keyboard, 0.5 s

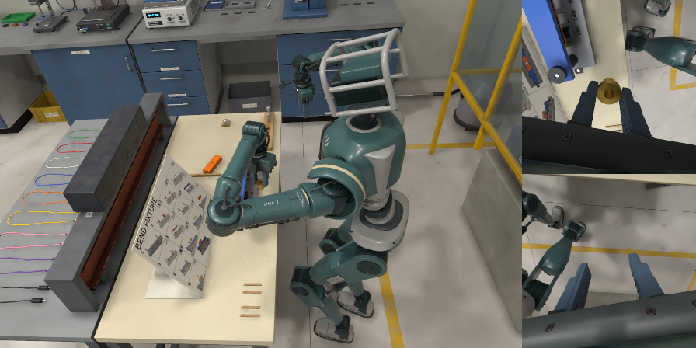R 102 885 1341, 2 100 -1, -23 2 97, 50. L -79 884 932, 0 100 0, 90 0 -44, 29. Base. Camera 1099, -6 67 74, 100 9 0

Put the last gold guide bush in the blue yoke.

L> x29 B 85 -60 9.8
